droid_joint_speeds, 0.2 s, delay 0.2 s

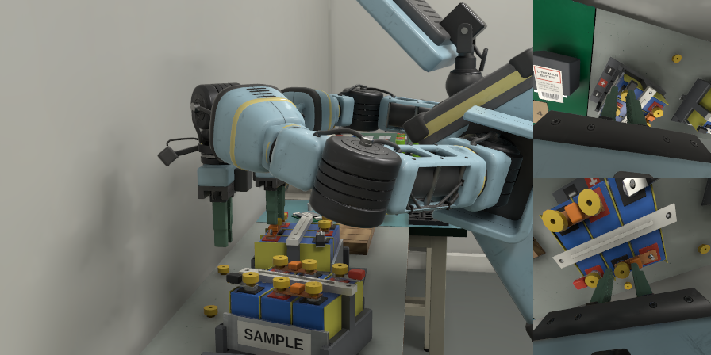R joints 129 8 -91 83 -83 91 -106, 516 19 142, 0 0 -100, -2 100 0, 32. L joints 138 73 -89 109 99 -103 48, 456 404 203, 0 0 -100, 18 -98 0, 16. Torso joints 330. Base. Camera -34 1432 511, 37 -91 -18, -93 -37 -2

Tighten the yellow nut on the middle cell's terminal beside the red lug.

[0.02, 0.00, -0.03, 0.00, 0.02, -0.03, 1.33, 1.00, 0.00, 0.00, 0.00, 0.00, 0.00, 0.00, 0.00, 0.86, 0.000, 0.000, 0.000, 0.00]
